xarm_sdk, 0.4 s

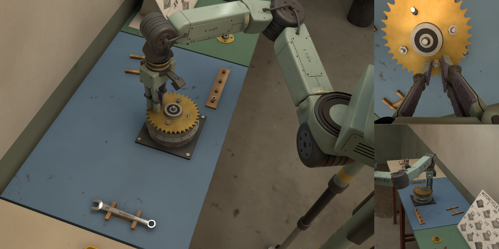R 677 12 106, 0 -1 -100, 22 98 -1, 18. Base. Camera 337 621 903, 23 -57 -79, -89 -46 8
arm.set_servo_cartesian([676.8, 11.6, 106.0, -179.6, -0.1, 167.5])
arm.set_gripper_position(131)
base.move(0.0, 0.0, 0.0)

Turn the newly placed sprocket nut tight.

arm.set_servo_cartesian([676.8, 13.1, 106.1, -179.7, 0.0, 184.4])
arm.set_gripper_position(64)
